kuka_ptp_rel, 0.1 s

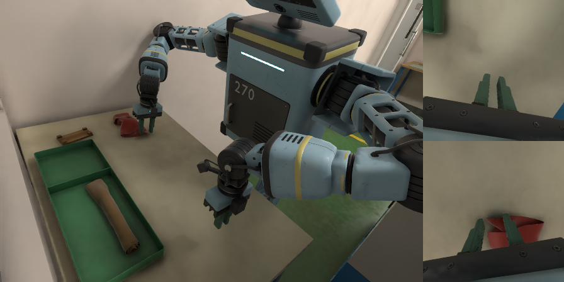R joints 74 78 -97 127 62 -66 -35, 301 -362 877, 8 0 -100, 100 0 8, 35. L joints 107 46 -117 119 84 -68 -17, 374 211 950, 0 0 -100, -100 0 0, 15. Torso joints 511. Base. Camera 711 464 1465, -58 -59 -55, -77 62 15

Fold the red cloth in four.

R: PTP_REL {A1 -0.33, A2 -0.34, A3 -0.16, A4 -0.55, A5 -0.30, A6 0.42, A7 0.00}
